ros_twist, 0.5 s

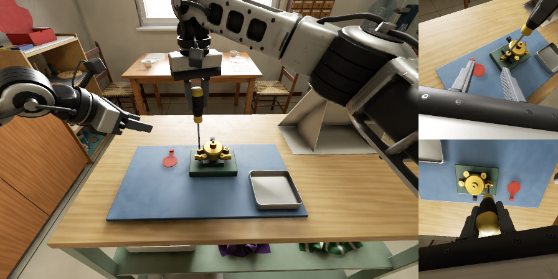R 532 -17 260, 0 0 -100, -23 97 0, 29. L 503 132 225, 51 -55 -67, -74 -68 0, 48. Base. Head -6 40. Camera 124 -8 478, 76 -8 -65, -10 -100 0

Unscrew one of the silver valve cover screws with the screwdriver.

right_twist: {linear: {x: -0.001, y: 0.000, z: 0.012}, angular: {x: 0.00, y: 0.00, z: -0.01}}
right_gripper: {position: 0.019}
left_twist: {linear: {x: 0.000, y: 0.000, z: 0.000}, angular: {x: 0.00, y: 0.00, z: 0.00}}
left_gripper: {position: 0.048}
cmd_vel: {linear: {x: 0.000, y: 0.000}, angular: {z: 0.000}}
head: {pan: 0.00, tilt: 0.00}
